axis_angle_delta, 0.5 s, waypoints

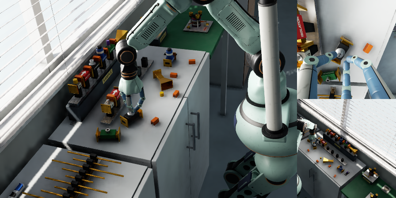R 437 210 76, 0 0 -100, -90 43 0, 19, tips 0 -35 146, 7 4 147, -8 4 147. Base. Camera -125 1326 1002, 33 -74 -58, -93 -35 -9

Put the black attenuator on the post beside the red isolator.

position: 0.0 0.0 0.0; rotation: 0.50 0.31 -0.81 0.1; gripper: 3.9; thumb: 0.0 -1.7 0.0; index: 0.6 0.4 -0.1; middle: -0.6 0.3 -0.1
base: 0.0 0.0 0.0
